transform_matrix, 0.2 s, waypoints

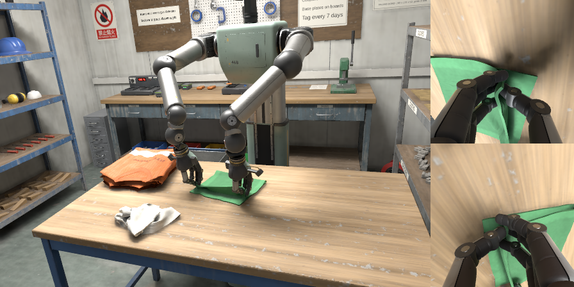R 541 -79 841, -25 11 -96, -96 7 26, 0, tips 0 -3 143, 23 -1 143, 0 14 148, -23 0 143. L 539 139 839, -26 -7 -96, 96 -11 -26, 0, tips 0 3 142, 23 -1 144, 0 -14 148, -23 -3 144. Base. Camera 1580 654 1449, -81 -48 -33, -48 87 -8
right matrix: -0.100 -0.963 -0.249 0.541 -0.991 0.075 0.108 -0.079 -0.086 0.257 -0.963 0.841; gripper: 0.000; thumb: 0.000 -0.003 0.143; index: 0.023 -0.001 0.143; middle: 0.000 0.014 0.148; ring: -0.023 0.000 0.143
left matrix: 0.087 0.960 -0.265 0.539 0.992 -0.109 -0.066 0.139 -0.093 -0.257 -0.962 0.839; gripper: 0.000; thumb: 0.000 0.003 0.142; index: 0.023 -0.001 0.144; middle: 0.000 -0.014 0.148; ring: -0.023 -0.003 0.144
base: 0.000 0.000 0.000

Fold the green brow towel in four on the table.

right matrix: -0.101 -0.964 -0.246 0.541 -0.991 0.076 0.108 -0.083 -0.085 0.255 -0.963 0.839; thumb: 0.000 0.007 0.137; middle: 0.000 -0.001 0.143; ring: -0.023 -0.001 0.143
left matrix: 0.087 0.960 -0.265 0.538 0.992 -0.108 -0.067 0.135 -0.093 -0.257 -0.962 0.837; thumb: 0.000 -0.005 0.137; middle: 0.000 -0.001 0.143; ring: -0.023 -0.002 0.143
